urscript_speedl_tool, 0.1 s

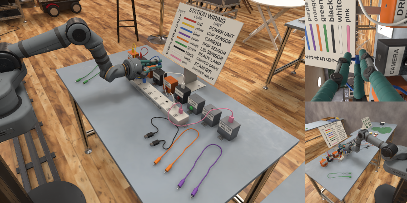R 36 565 1052, 81 14 56, 31 72 -62, 20. Base. Camera 694, 0 62 78, 100 0 0

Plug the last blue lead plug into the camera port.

speedl(in_tool([-0.019, 0.018, 0.005, 0.02, 0.06, -0.24]), a=5)
rq_move(255)
set_base([0.000, 0.000, 0.00])
